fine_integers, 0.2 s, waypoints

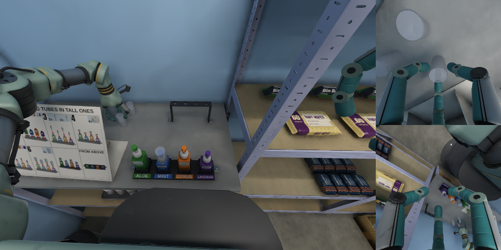R 229 -219 1315, 0 0 -100, -8 100 0, 45, tips 0 -31 147, 26 15 146, -26 15 146. L 610 363 913, 0 0 -100, -16 -99 0, 41, tips 0 29 146, 24 -14 146, -25 -14 146. Base. Camera 104 3 1446, 65 2 -76, 4 -100 0
22870,-21932,131460,-1280,31355,-58,4494,0,-3053,14666,2637,1524,14633,-2633,1524,14632,60958,36319,91256,31293,-2561,-25,4088,0,2855,14581,2446,-1429,14566,-2451,-1443,14575,0,0,0

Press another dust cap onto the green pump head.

22826,-21952,131467,-1281,31360,-45,4508,0,-3054,14671,2596,1558,14676,-2595,1558,14675,60963,36341,91034,31296,-2549,0,3568,0,2509,14682,2199,-1280,14668,-2204,-1243,14677,0,2,6
